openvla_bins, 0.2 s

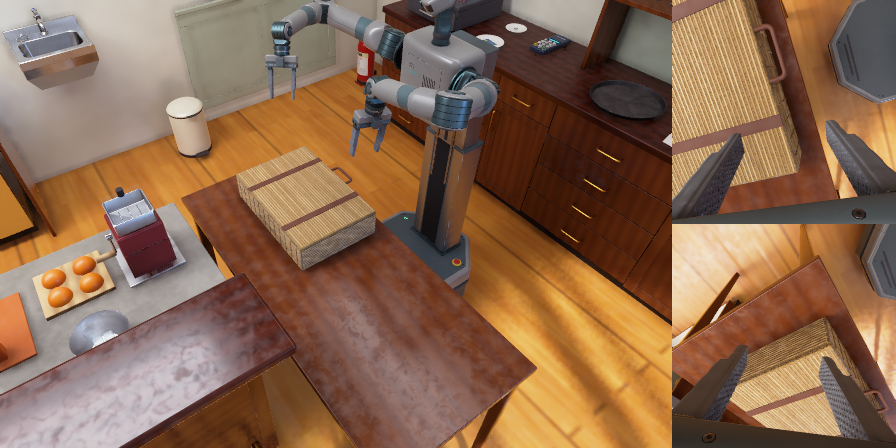R -228 -541 2091, -3 93 38, 99 7 -10, 79. L 105 -270 1804, -14 69 71, 89 -22 39, 90. Base. Camera 1403, -1 -70 -71

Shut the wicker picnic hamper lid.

done
